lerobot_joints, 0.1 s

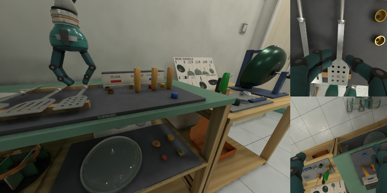R joints 169 98 -93 116 133 -115 -30, 329 -295 341, -1 0 -100, 0 100 0, 126, tips 0 -75 146, 12 74 147, -12 74 147. L joints 134 74 -105 108 -74 76 -14, 500 221 78, -2 5 -100, 33 -94 -5, 25, tips 0 22 145, 12 -20 146, -12 -20 146. Torso joints 357. Base. Camera 185 0 139, 94 0 -35, 0 -100 0
{"right_j1.pos": 169.2, "right_j2.pos": 98.5, "right_j3.pos": -93.0, "right_j4.pos": 116.2, "right_j5.pos": 133.2, "right_j6.pos": -115.4, "right_j7.pos": -30.2, "right_grip.pos": 100, "right_thumb_x.pos": 0.0, "right_thumb_y.pos": -74.9, "right_thumb_z.pos": 145.6, "right_index_x.pos": 11.5, "right_index_y.pos": 73.7, "right_index_z.pos": 146.7, "right_middle_x.pos": -11.5, "right_middle_y.pos": 73.7, "right_middle_z.pos": 146.7, "left_j1.pos": 134.1, "left_j2.pos": 73.6, "left_j3.pos": -105.0, "left_j4.pos": 107.8, "left_j5.pos": -74.2, "left_j6.pos": 76.0, "left_j7.pos": -14.2, "left_grip.pos": 20, "left_thumb_x.pos": 0.0, "left_thumb_y.pos": 22.1, "left_thumb_z.pos": 145.4, "left_index_x.pos": 11.5, "left_index_y.pos": -20.3, "left_index_z.pos": 146.3, "left_middle_x.pos": -11.5, "left_middle_y.pos": -20.3, "left_middle_z.pos": 146.3, "t1.pos": 357.5, "forward.pos": 0.0, "left.pos": 0.0, "turn_left.pos": 0.0}

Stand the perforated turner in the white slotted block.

{"right_j1.pos": 169.3, "right_j2.pos": 98.5, "right_j3.pos": -93.0, "right_j4.pos": 116.2, "right_j5.pos": 133.2, "right_j6.pos": -115.4, "right_j7.pos": -30.2, "right_grip.pos": 100, "right_thumb_x.pos": 0.0, "right_thumb_y.pos": -74.9, "right_thumb_z.pos": 145.6, "right_index_x.pos": 11.5, "right_index_y.pos": 73.6, "right_index_z.pos": 146.8, "right_middle_x.pos": -11.5, "right_middle_y.pos": 73.6, "right_middle_z.pos": 146.8, "left_j1.pos": 133.6, "left_j2.pos": 73.4, "left_j3.pos": -105.1, "left_j4.pos": 107.4, "left_j5.pos": -74.5, "left_j6.pos": 75.6, "left_j7.pos": -14.4, "left_grip.pos": 20, "left_thumb_x.pos": 0.0, "left_thumb_y.pos": 22.4, "left_thumb_z.pos": 144.8, "left_index_x.pos": 11.5, "left_index_y.pos": -20.6, "left_index_z.pos": 146.3, "left_middle_x.pos": -11.5, "left_middle_y.pos": -20.6, "left_middle_z.pos": 146.3, "t1.pos": 357.5, "forward.pos": 0.0, "left.pos": -0.1, "turn_left.pos": 0.0}
